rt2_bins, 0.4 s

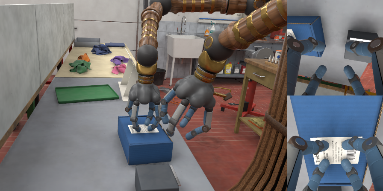R 633 30 100, 1 0 -100, -78 62 -1, 46, tips 0 -32 178, 34 0 179, 0 34 179, -33 1 178. L 554 251 198, 27 -18 -95, -72 62 -32, 67, tips 0 44 179, 43 0 179, 0 -43 179, -44 0 179. Base. Camera 782 987 558, -14 -93 -33, -99 13 6

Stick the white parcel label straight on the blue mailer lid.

0 127 128 140 128 128 128 192 128 128 128 128 128 128 128 128 128 128 128 128 128 128 128 128 128 128 167 128 128 128 128 128 128 128 128 128 128 128 128 128 128 128
